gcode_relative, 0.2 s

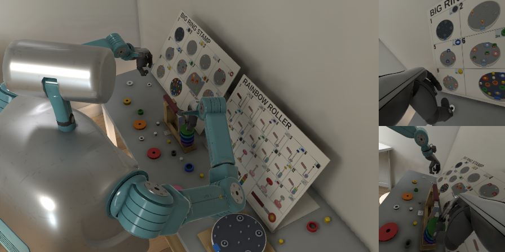R 521 46 913, -20 24 -95, 76 65 0, 5, tips 18 32 105, 18 61 108, 7 44 68. L 669 384 876, 13 -28 -95, -91 -42 0, 12, tips 18 -28 107, 17 -66 107, 6 -44 75. Base. Camera -254 -628 1975, 53 45 -72, 66 -75 1

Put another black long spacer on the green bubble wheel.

T1 G91 G1 X0.1 Y-0.1 Z-17.8 A0.0 B0.0 C0.0 S3.9
T2 G91 G1 X0.0 Y0.0 Z0.0 A0.0 B0.0 C0.0 S12.5
